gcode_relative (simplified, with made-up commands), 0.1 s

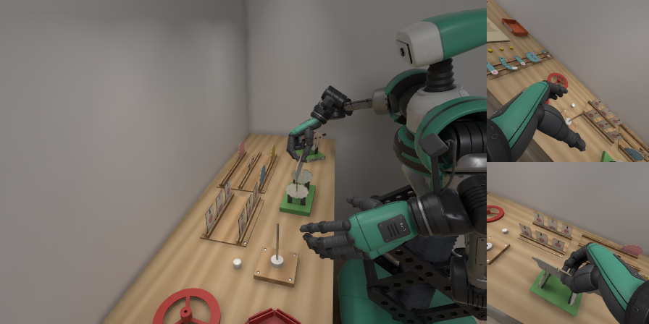R 439 54 159, -8 40 -92, 100 0 -9, 0, tips 16 40 124, 22 54 123, 4 53 120, -10 40 66, -21 39 60. L 366 444 236, 57 -69 -45, -69 -70 20, 96, tips 15 12 123, 21 -106 124, 4 -106 125, -13 -107 122, -28 -104 102. Base. Camera 414 872 561, 23 -86 -45, -97 -24 -4

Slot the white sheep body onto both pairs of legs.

T1 G91 G1 X0.7 Y0.2 Z-3.1
